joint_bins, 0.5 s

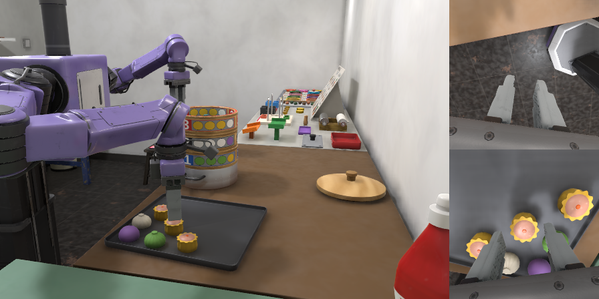R joints 72 76 101 132 -64 -107 -101, 377 -258 953, 1 0 -100, 19 -98 0, 54. L joints 133 104 71 134 39 149 -62, 317 389 1092, 0 0 -100, -57 -82 0, 28. Torso joints 785. Base. Camera 485 -1025 1303, 1 96 -27, 100 -1 0

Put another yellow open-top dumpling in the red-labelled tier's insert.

120 126 121 124 112 140 120 146 128 128 128 128 128 128 128 77 128 128 128 128
